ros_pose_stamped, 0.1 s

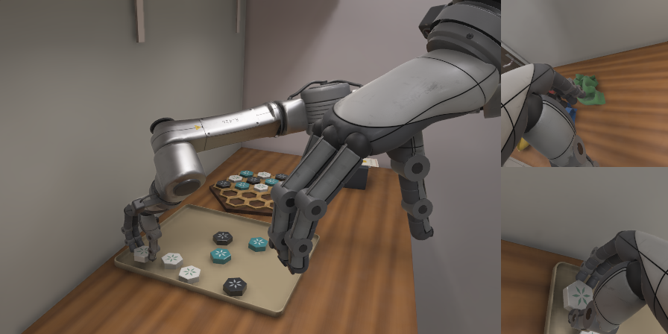R 752 -508 39, 0 0 -100, 47 -88 0, 37, tips 14 24 134, 26 77 135, 7 77 135, -11 44 66. L 613 5 351, 0 0 -100, -100 0 0, 104, tips 9 10 133, 25 -112 135, 6 -113 135, -11 -113 131. Base. Camera 793 254 514, -31 -88 -36, -95 32 4
right_pose: {position: {x: 0.7522, y: -0.5079, z: 0.0392}, orientation: {x: -0.970, y: -0.242, z: -0.001, w: 0.001}}
right_gripper: {position: 0.0366}
right_thumb: {thumb_x: 0.0142, thumb_y: 0.0242, thumb_z: 0.1342}
right_index: {index_x: 0.0258, index_y: 0.0770, index_z: 0.1351}
right_middle: {middle_x: 0.0067, middle_y: 0.0769, middle_z: 0.1354}
right_ring: {ring_x: -0.0106, ring_y: 0.0436, ring_z: 0.0660}
left_pose: {position: {x: 0.6134, y: 0.0048, z: 0.3506}, orientation: {x: 0.707, y: -0.707, z: -0.002, w: 0.000}}
left_gripper: {position: 0.1037}
left_thumb: {thumb_x: 0.0088, thumb_y: 0.0099, thumb_z: 0.1331}
left_index: {index_x: 0.0249, index_y: -0.1124, index_z: 0.1349}
left_middle: {middle_x: 0.0065, middle_y: -0.1126, middle_z: 0.1353}
left_ring: {ring_x: -0.0113, ring_y: -0.1132, ring_z: 0.1313}
base: {forward: 0.0000, left: 0.0000, turn_left: 0.000}

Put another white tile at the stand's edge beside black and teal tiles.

right_pose: {position: {x: 0.7315, y: -0.5178, z: 0.0534}, orientation: {x: -0.975, y: -0.224, z: 0.000, w: 0.001}}
right_gripper: {position: 0.0216}
right_thumb: {thumb_x: 0.0151, thumb_y: 0.0318, thumb_z: 0.1325}
right_index: {index_x: 0.0255, index_y: 0.0730, index_z: 0.1344}
right_middle: {middle_x: 0.0067, middle_y: 0.0730, middle_z: 0.1340}
right_ring: {ring_x: -0.0106, ring_y: 0.0441, ring_z: 0.0636}
left_pose: {position: {x: 0.6131, y: 0.0047, z: 0.3508}, orientation: {x: 0.707, y: -0.707, z: -0.002, w: 0.000}}
base: {forward: 0.0001, left: 0.0001, turn_left: 0.000}
